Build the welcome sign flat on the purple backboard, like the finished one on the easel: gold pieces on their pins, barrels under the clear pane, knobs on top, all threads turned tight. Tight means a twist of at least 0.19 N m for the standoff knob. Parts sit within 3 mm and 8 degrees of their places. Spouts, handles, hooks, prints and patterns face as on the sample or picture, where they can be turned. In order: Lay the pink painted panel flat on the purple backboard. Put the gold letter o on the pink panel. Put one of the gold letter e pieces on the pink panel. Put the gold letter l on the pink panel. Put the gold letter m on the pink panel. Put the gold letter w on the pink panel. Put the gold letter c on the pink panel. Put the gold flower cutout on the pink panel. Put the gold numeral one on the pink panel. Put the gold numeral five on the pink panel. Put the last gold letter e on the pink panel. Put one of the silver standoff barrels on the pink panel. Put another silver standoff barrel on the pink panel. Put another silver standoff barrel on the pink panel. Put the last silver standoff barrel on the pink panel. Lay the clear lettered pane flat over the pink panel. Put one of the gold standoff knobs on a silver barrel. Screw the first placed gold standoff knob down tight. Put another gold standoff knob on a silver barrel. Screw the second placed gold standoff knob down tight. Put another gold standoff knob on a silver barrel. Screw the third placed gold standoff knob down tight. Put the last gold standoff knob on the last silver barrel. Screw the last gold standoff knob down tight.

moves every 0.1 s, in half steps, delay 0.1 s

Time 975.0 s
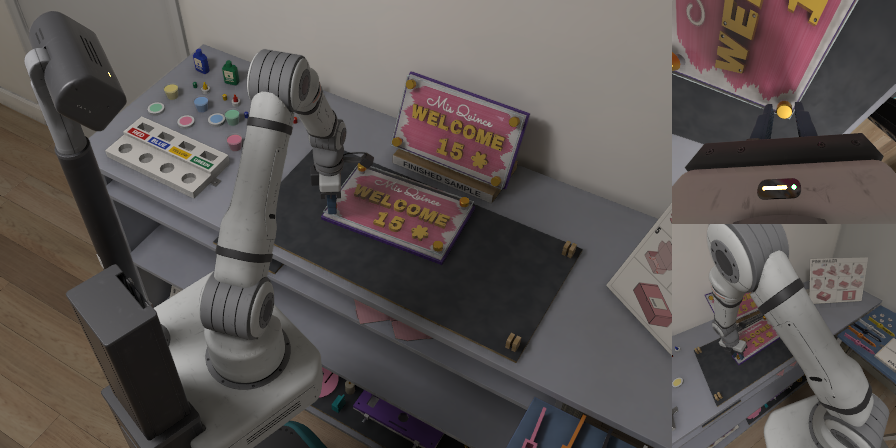C548 R483858588500600500501500400030e466723539

R499498499500382500500
R499498499500390500470
R500500500500428500500
R500500500500476500500
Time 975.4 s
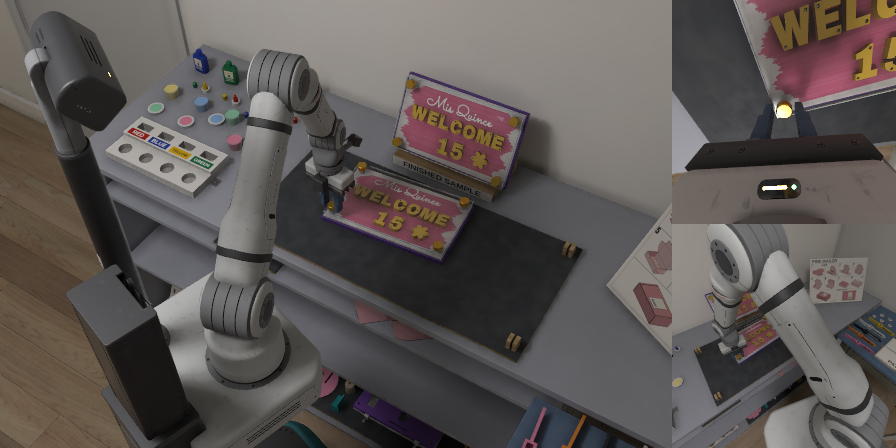C548 R483858588500600500581500441030e466723539

R500500500500540500500
R500500500500592500500
R500500500500616500500
R500500500500620500500
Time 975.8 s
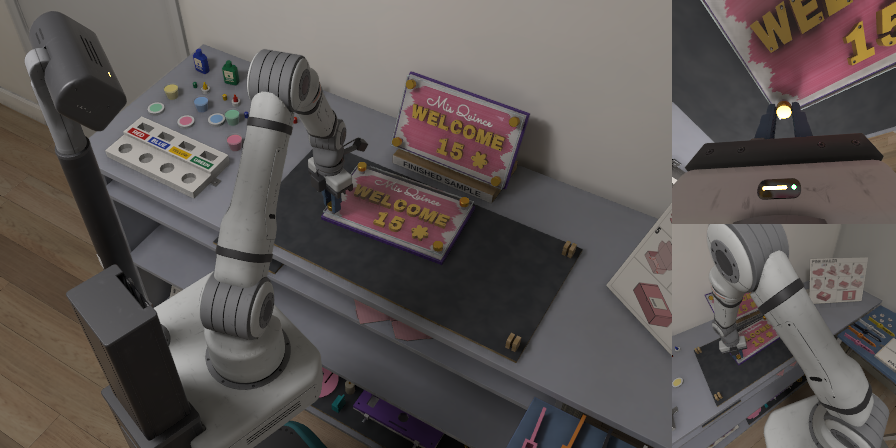C548 R483858588500600500552500415022e466723539

R500500500500618500500
R500500500500618500500
R500500500500620500500
R500500500500620500500
